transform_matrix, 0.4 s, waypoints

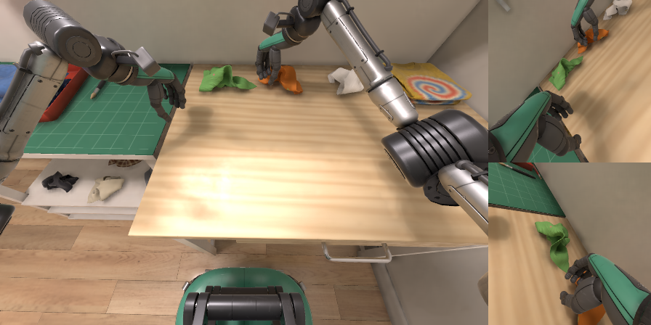R 724 -72 67, 0 -1 -100, 82 57 0, 25, tips 16 29 124, 21 68 125, 4 69 125, -12 70 121, -28 72 109. L 571 186 65, 0 -1 -100, -94 35 0, 42, tips 15 -18 124, 21 -75 125, 4 -75 125, -12 -76 121, -28 -78 110. Base. Head 0 38. Camera 218 0 345, 56 0 -83, 0 -100 0
right matrix: -0.570 0.822 0.002 0.724 0.821 0.570 -0.005 -0.072 -0.006 -0.001 -1.000 0.067; gripper: 0.025; thumb: 0.016 0.029 0.124; index: 0.021 0.068 0.125; middle: 0.004 0.069 0.125; ring: -0.012 0.070 0.121; little: -0.028 0.072 0.109
left matrix: -0.346 -0.938 0.001 0.571 -0.938 0.345 -0.006 0.186 0.005 -0.003 -1.000 0.065; gripper: 0.042; thumb: 0.015 -0.018 0.124; index: 0.021 -0.075 0.125; middle: 0.004 -0.075 0.125; ring: -0.012 -0.076 0.121; little: -0.028 -0.078 0.110
base: 0.000 0.000 0.000
head: 0.001 0.662

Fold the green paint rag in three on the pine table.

right matrix: -0.569 0.823 0.011 0.765 0.823 0.569 -0.004 -0.041 -0.009 0.006 -1.000 0.049; gripper: 0.029; thumb: 0.015 0.024 0.124; index: 0.021 0.069 0.125
left matrix: -0.346 -0.938 0.001 0.571 -0.938 0.346 -0.007 0.186 0.006 -0.003 -1.000 0.065; middle: 0.004 -0.074 0.125
